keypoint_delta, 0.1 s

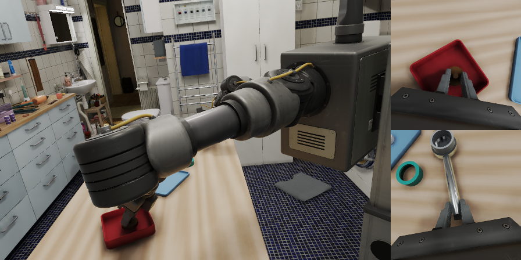R -13 488 1153, -51 85 -15, -28 0 96, 21. L -235 477 659, -49 85 20, 38 0 92, 25. Base. Camera 506, -4 34 94, 99 10 0

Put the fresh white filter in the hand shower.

R500500500499500506502500495 L500486501 B500500500
